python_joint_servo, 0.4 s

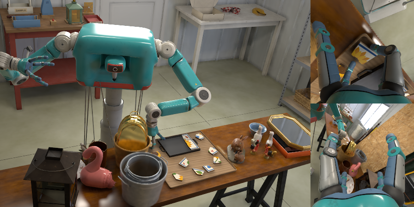R joints 8 49 26 116 132 -78 48, 352 -310 439, 20 98 -7, 98 -20 -5, 126, tips 0 -73 123, 72 0 123, 0 72 123, -72 0 123. L joints 31 46 -62 117 -132 87 -85, 310 214 23, 0 0 -100, -91 -42 0, 53, tips 0 34 123, 92 0 112, 0 -33 123, -93 0 111. Torso joints 499. Base. Camera 1856 43 1215, -85 10 -51, 5 99 11
right.servo_j([0.143, 0.862, 0.456, 2.021, 2.295, -1.369, 0.838])
right.gripper.move(0.126)
right.move_thumb(0.000, -0.073, 0.123)
right.move_index(0.072, 0.000, 0.123)
right.move_middle(0.000, 0.072, 0.123)
right.move_ring(-0.072, 0.000, 0.123)
left.servo_j([0.548, 0.808, -1.081, 2.048, -2.304, 1.525, -1.490])
left.gripper.move(0.053)
left.move_thumb(0.000, 0.034, 0.123)
left.move_index(0.092, 0.000, 0.112)
left.move_middle(0.000, -0.033, 0.123)
left.move_ring(-0.093, 0.000, 0.111)
torso.move(0.499)
base.move(0.000, 0.000, 0.000)

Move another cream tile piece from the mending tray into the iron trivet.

right.servo_j([0.145, 0.863, 0.454, 2.020, 2.294, -1.369, 0.839])
left.servo_j([0.552, 0.809, -1.080, 2.023, -2.300, 1.509, -1.509])
left.gripper.move(0.054)
left.move_thumb(0.000, 0.034, 0.124)
left.move_index(0.096, 0.000, 0.108)
left.move_ring(-0.096, 0.000, 0.108)
